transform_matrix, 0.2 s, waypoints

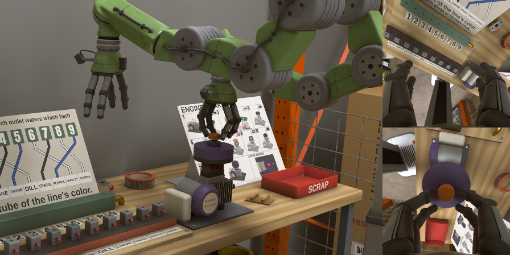R 442 -252 235, 0 0 -100, 98 -18 0, 38, tips 19 -27 147, 18 27 147, -18 27 147, -18 -27 147. L 628 50 327, 0 0 -100, 14 -99 0, 126, tips 18 74 147, 18 -74 147, -18 -74 147, -18 74 147. Base. Camera -265 1408 635, 42 -88 -21, -90 -44 5
right matrix: 0.177 0.984 0.000 0.442 0.984 -0.177 0.002 -0.252 0.002 -0.001 -1.000 0.235; gripper: 0.038; thumb: 0.019 -0.027 0.147; index: 0.018 0.027 0.147; middle: -0.018 0.027 0.147; ring: -0.018 -0.027 0.147
left matrix: 0.990 0.142 0.002 0.628 0.142 -0.990 0.003 0.050 0.002 -0.003 -1.000 0.327; gripper: 0.126; thumb: 0.018 0.074 0.147; index: 0.018 -0.074 0.147; middle: -0.018 -0.074 0.147; ring: -0.018 0.074 0.147
base: 0.000 0.000 0.000

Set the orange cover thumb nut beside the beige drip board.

right matrix: 0.652 0.758 -0.001 0.433 0.758 -0.652 0.002 -0.248 0.001 -0.002 -1.000 0.234; gripper: 0.027; thumb: 0.019 -0.021 0.147; index: 0.018 0.021 0.147; middle: -0.018 0.021 0.147; ring: -0.018 -0.022 0.147
left matrix: 0.990 0.142 0.003 0.628 0.142 -0.990 0.003 0.050 0.003 -0.003 -1.000 0.327
